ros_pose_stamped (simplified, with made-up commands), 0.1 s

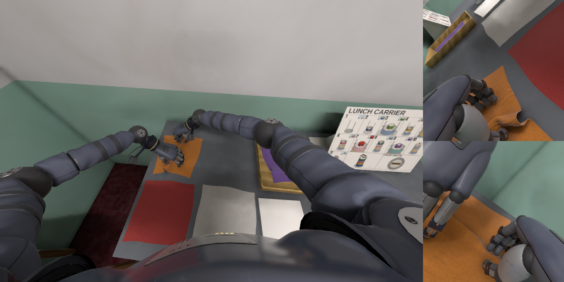R 599 80 15, 1 3 -100, 33 94 3, 14, tips 16 32 123, 21 62 125, 4 62 125, -12 56 122, -27 59 109. L 467 133 15, 0 -2 -100, 33 94 -2, 47, tips 15 -17 124, 21 -79 125, 4 -79 125, -13 -79 122, -28 -81 109. Base. Head -9 54. Camera 121 -11 656, 58 -9 -81, -15 -99 0
right_pose: {position: {x: 0.5994, y: 0.0800, z: 0.0146}, orientation: {x: 0.167, y: 0.986, z: 0.016, w: 0.002}}
right_gripper: {position: 0.0143}
right_thumb: {thumb_x: 0.0156, thumb_y: 0.0323, thumb_z: 0.1233}
right_index: {index_x: 0.0206, index_y: 0.0615, index_z: 0.1253}
right_middle: {middle_x: 0.0041, middle_y: 0.0617, middle_z: 0.1253}
right_ring: {ring_x: -0.0124, ring_y: 0.0565, ring_z: 0.1218}
right_little: {little_x: -0.0274, little_y: 0.0587, little_z: 0.1092}
left_pose: {position: {x: 0.4668, y: 0.1329, z: 0.0150}, orientation: {x: -0.167, y: -0.986, z: 0.009, w: 0.001}}
left_gripper: {position: 0.0474}
left_thumb: {thumb_x: 0.0150, thumb_y: -0.0167, thumb_z: 0.1241}
left_index: {index_x: 0.0207, index_y: -0.0788, index_z: 0.1251}
left_middle: {middle_x: 0.0042, middle_y: -0.0794, middle_z: 0.1254}
left_ring: {ring_x: -0.0126, ring_y: -0.0792, ring_z: 0.1215}
left_little: {little_x: -0.0276, little_y: -0.0811, little_z: 0.1089}
base: {forward: 0.0000, left: 0.0000, turn_left: 0.000}
head: {pan: -0.150, tilt: 0.950}

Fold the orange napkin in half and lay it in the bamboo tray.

right_pose: {position: {x: 0.5997, y: 0.0800, z: 0.0136}, orientation: {x: 0.167, y: 0.986, z: 0.016, w: 0.002}}
right_gripper: {position: 0.0171}
right_thumb: {thumb_x: 0.0155, thumb_y: 0.0305, thumb_z: 0.1237}
right_ring: {ring_x: -0.0124, ring_y: 0.0569, ring_z: 0.1218}
right_little: {little_x: -0.0273, little_y: 0.0586, little_z: 0.1092}
left_pose: {position: {x: 0.4671, y: 0.1346, z: 0.0128}, orientation: {x: -0.167, y: -0.986, z: 0.010, w: 0.001}}
left_gripper: {position: 0.0550}
left_thumb: {thumb_x: 0.0149, thumb_y: -0.0106, thumb_z: 0.1246}
left_index: {index_x: 0.0207, index_y: -0.0784, index_z: 0.1253}
left_middle: {middle_x: 0.0042, middle_y: -0.0793, middle_z: 0.1258}
left_ring: {ring_x: -0.0126, ring_y: -0.0776, ring_z: 0.1215}
left_little: {little_x: -0.0276, little_y: -0.0796, little_z: 0.1089}
head: {pan: -0.150, tilt: 0.947}
